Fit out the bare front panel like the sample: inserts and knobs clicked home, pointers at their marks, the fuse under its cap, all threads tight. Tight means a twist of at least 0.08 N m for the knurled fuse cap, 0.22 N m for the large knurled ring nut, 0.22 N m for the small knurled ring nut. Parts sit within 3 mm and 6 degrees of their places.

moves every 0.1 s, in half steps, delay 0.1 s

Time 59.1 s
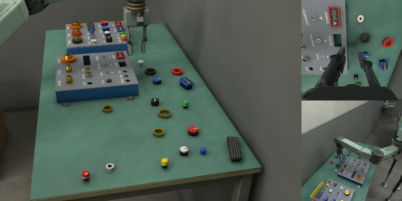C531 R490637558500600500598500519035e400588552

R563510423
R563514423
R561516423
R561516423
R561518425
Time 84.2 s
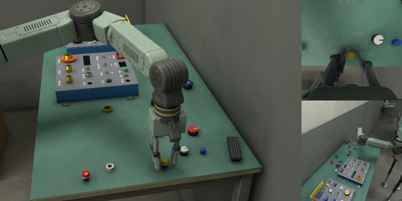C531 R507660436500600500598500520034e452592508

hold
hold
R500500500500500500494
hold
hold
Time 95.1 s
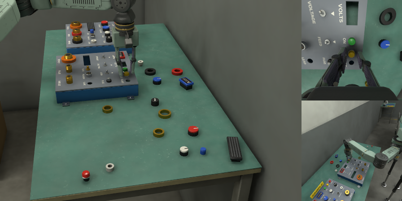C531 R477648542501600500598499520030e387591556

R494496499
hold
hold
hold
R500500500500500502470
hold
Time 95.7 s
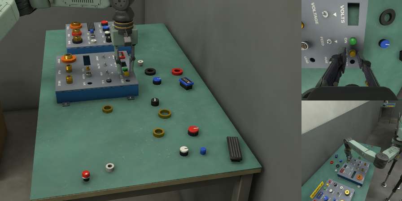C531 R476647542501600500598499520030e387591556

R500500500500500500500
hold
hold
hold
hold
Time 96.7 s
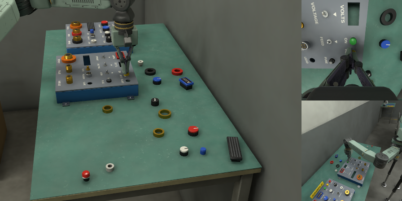C531 R476648542500600500598500520000e387591556

R500514500
R500518500
R500524500
R500530500
R500534500
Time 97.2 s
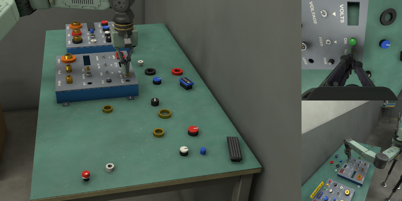C531 R476648542501600500598499520000e387591556

R500540500
R500542500
hold
hold
R500528500
R500516500
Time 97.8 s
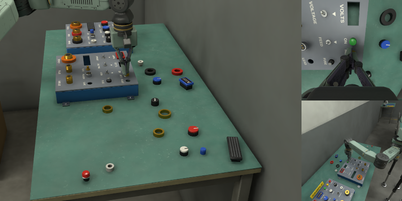C531 R476648542502600501598498520000e387592557

R500504498
R500494498
R504492500
R508494501500500500530
R506498501
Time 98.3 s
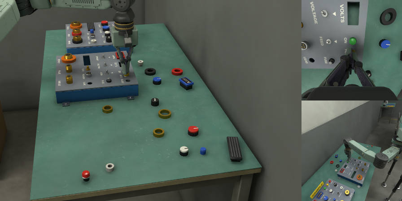C531 R477647542500600500598500520000e387591556

hold
hold
hold
hold
hold
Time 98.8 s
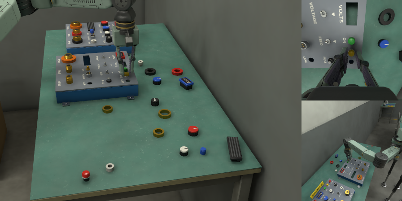C531 R477647542500600500598500520026e388591556

hold
R500502500
R500508500
R500514500
R500518500
R500518500
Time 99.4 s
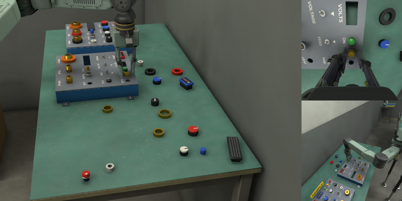C531 R477649542500600500598500520030e388592556

hold
hold
R500500500500500500470
hold
hold
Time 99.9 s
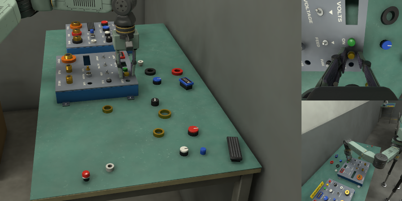C531 R477651542500600500598500520030e388592556

hold
hold
hold
hold
hold
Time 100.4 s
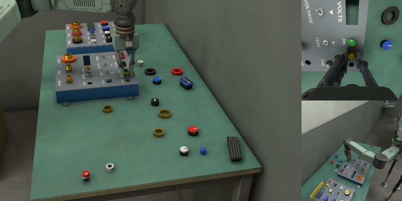C531 R477651542500600500598500520019e388592556

hold
hold
R502498500
R502496500
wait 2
R502496500500500498512
hold
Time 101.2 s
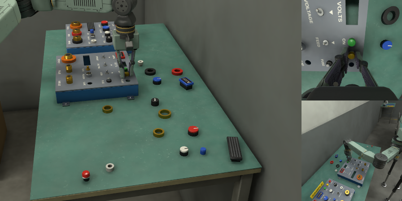C531 R477651542500600500598500520018e388592556

hold
hold
hold
hold
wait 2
R498486500
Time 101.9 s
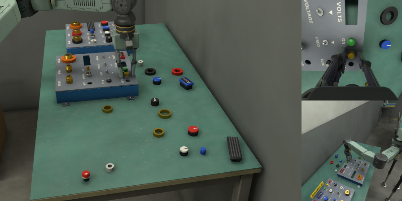C531 R477650542501600500598499520030e388592556

R498468500
R499448494
R496440479500500500505
R492450447
R486466414
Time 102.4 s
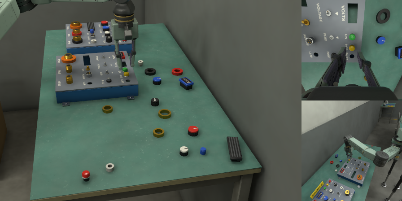C531 R477639539501600500598499520033e388587555

R484482397
R484492397
R484498397
R482500395
R482504395
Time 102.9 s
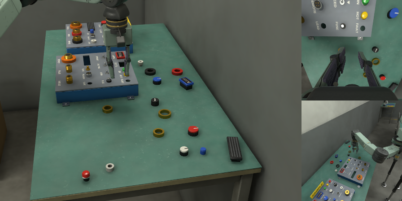C531 R472635512501600501598499520035e391582553

R482506393
R484506395
R484508397
R482510397
R484512397e567514478
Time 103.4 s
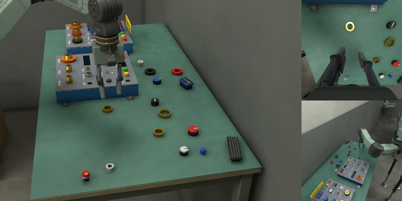C531 R467637481501600501598499520035e405576547

R484514395e579532475
R484516397
R484518399
R482518399
R484522397
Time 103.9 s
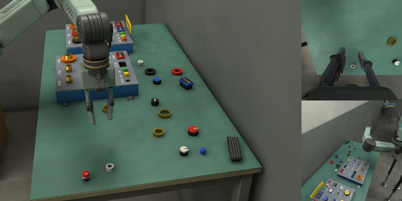C531 R463641456501600500598499520035e421579539

R484524399
R483528401e570506432
R485530408e574538434
R489532426e561546445
R493534443e542526455
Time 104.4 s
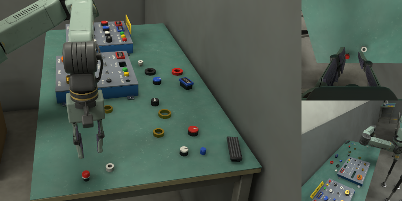C531 R458649430501600500598499520035e441580521

R496528465
R496520483
R499512494
R500506498
hold
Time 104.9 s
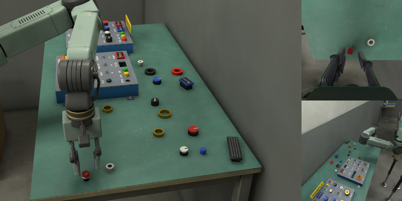C531 R457654424501600500598499520035e447584513

hold
R496508502
R494516503
R496518502
R498518500
R500518500
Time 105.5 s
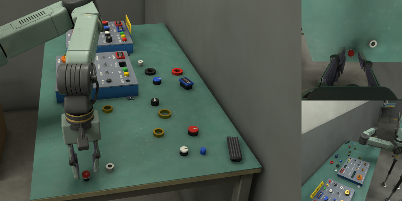C531 R457657424501600500598499520035e448585514

R500514500
R500508500
hold
hold
R500500500500500500480
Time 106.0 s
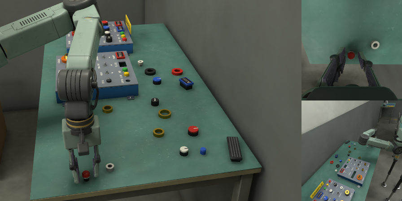C531 R457660424501600500598499520035e448587513

hold
hold
hold
hold
hold
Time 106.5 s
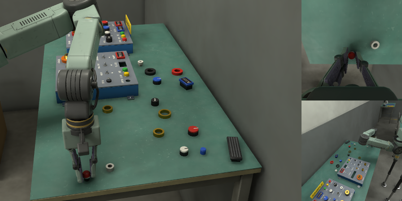C531 R457660424501600500598499520019e448587513

hold
R500500500500500500494
hold
hold
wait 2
R502486504
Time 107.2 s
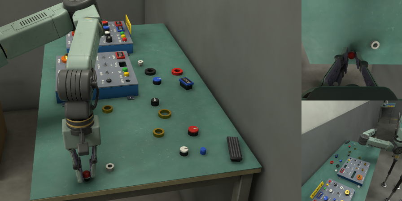C531 R457660424501600500598499520019e448587513

R503472512
R506462533
R510458556
R517458579
R519462593
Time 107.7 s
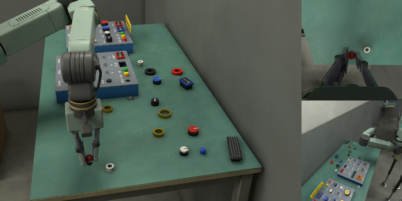C531 R458652433501600499598499520019e443584520

R520466601
R522468607
R520472605
R522476605
R522478607
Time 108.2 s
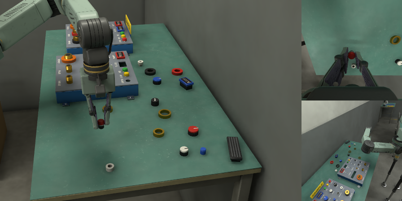C531 R464643460501600499598499520019e423584539

R522480605
R522482605
R524482607
R523484609
R522488607
